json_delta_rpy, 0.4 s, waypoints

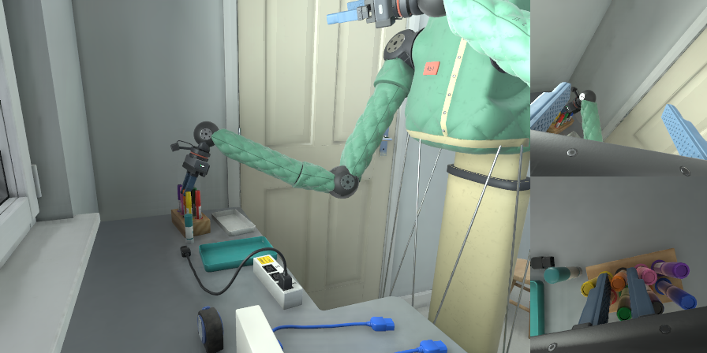R 906 -314 139, 40 5 -91, 13 -99 0, 21. L 579 78 659, 52 -85 -7, -78 -51 36, 110. Camera 1083 837 503, -36 -89 -26, -93 38 0

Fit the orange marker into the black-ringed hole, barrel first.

{"right": {"position": {"x": 0.6, "y": -0.7, "z": 18.8}, "rotation": {"roll": 0.1, "pitch": 0.0, "yaw": 0.0}}, "left": {"position": {"x": 0.0, "y": 0.1, "z": 0.0}}}
